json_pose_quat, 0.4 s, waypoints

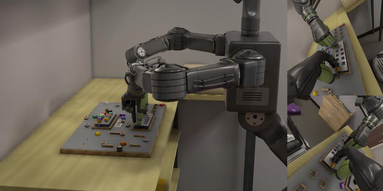R 409 -66 56, -1 0 -100, -22 98 0, 23, tips 15 28 124, 23 66 125, 6 66 125, -10 40 66, -21 39 59. L 407 72 55, 0 0 -100, -33 94 0, 22, tips 15 -29 125, 23 -65 125, 6 -65 125, -10 -40 66, -21 -39 59. Base. Camera 175 1693 581, 13 -96 -26, -99 -13 0
{"right": {"position": [0.409, -0.066, 0.056], "rotation": [0.005, 0.111, -0.994, 0.001], "gripper": 0.023, "thumb": [0.015, 0.028, 0.124], "index": [0.023, 0.066, 0.125], "middle": [0.006, 0.066, 0.125], "ring": [-0.010, 0.040, 0.066], "little": [-0.021, 0.039, 0.059]}, "left": {"position": [0.407, 0.072, 0.055], "rotation": [0.000, 0.168, -0.986, -0.001], "gripper": 0.022, "thumb": [0.015, -0.029, 0.125], "index": [0.023, -0.065, 0.125], "middle": [0.006, -0.065, 0.125], "ring": [-0.010, -0.040, 0.066], "little": [-0.021, -0.039, 0.059]}, "base": [0.000, 0.000, 0.000]}

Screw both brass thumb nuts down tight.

{"right": {"position": [0.407, -0.068, 0.055], "rotation": [0.004, 0.386, -0.922, 0.005], "gripper": 0.022, "thumb": [0.016, 0.029, 0.124], "index": [0.024, 0.065, 0.125]}, "left": {"position": [0.405, 0.070, 0.056], "rotation": [0.001, 0.431, -0.902, -0.001], "middle": [0.006, -0.066, 0.124], "ring": [-0.010, -0.040, 0.065], "little": [-0.022, -0.039, 0.059]}}
